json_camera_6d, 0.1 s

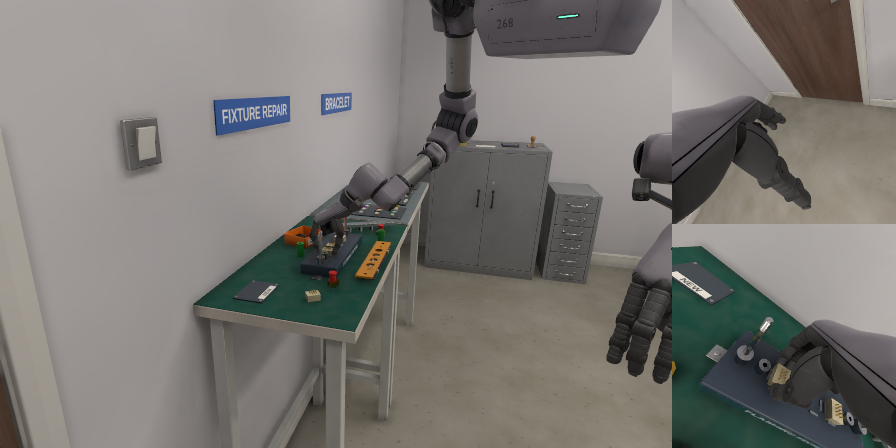R -24 67 1200, -1 95 30, -95 -11 29, 25, tips 15 26 124, 22 65 126, 5 66 125, -12 43 55, -28 40 51. L 350 129 493, -1 95 30, 79 -18 59, 96, tips 15 12 123, 26 -105 124, 5 -106 125, -16 -106 122, -40 -102 103. Base. Camera 476, 1 -95 -30
{"right": {"position": [-0.024, 0.067, 1.200], "rotation": [-0.307, 0.283, -0.908, -0.952, -0.105, 0.289], "gripper": 0.025, "thumb": [0.015, 0.026, 0.124], "index": [0.022, 0.065, 0.126], "middle": [0.005, 0.066, 0.125], "ring": [-0.012, 0.043, 0.055], "little": [-0.028, 0.040, 0.051]}, "left": {"position": [0.350, 0.129, 0.493], "rotation": [-0.618, -0.243, 0.748, 0.786, -0.181, 0.591], "gripper": 0.096, "thumb": [0.015, 0.012, 0.123], "index": [0.026, -0.105, 0.124], "middle": [0.005, -0.106, 0.125], "ring": [-0.016, -0.106, 0.122], "little": [-0.040, -0.102, 0.103]}, "base": [0.000, 0.000, 0.000]}

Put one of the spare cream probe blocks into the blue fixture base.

{"right": {"position": [-0.024, 0.068, 1.200], "rotation": [-0.307, 0.283, -0.909, -0.952, -0.106, 0.289], "gripper": 0.010, "thumb": [0.017, 0.043, 0.120], "index": [0.021, 0.056, 0.123], "middle": [0.005, 0.059, 0.122], "ring": [-0.012, 0.043, 0.056], "little": [-0.028, 0.040, 0.050]}, "left": {"position": [0.349, 0.129, 0.493], "rotation": [-0.618, -0.243, 0.748, 0.786, -0.181, 0.590], "gripper": 0.096, "thumb": [0.015, 0.012, 0.123], "index": [0.026, -0.105, 0.124], "middle": [0.005, -0.106, 0.125], "ring": [-0.016, -0.106, 0.122], "little": [-0.040, -0.102, 0.103]}, "base": [0.000, 0.000, 0.000]}
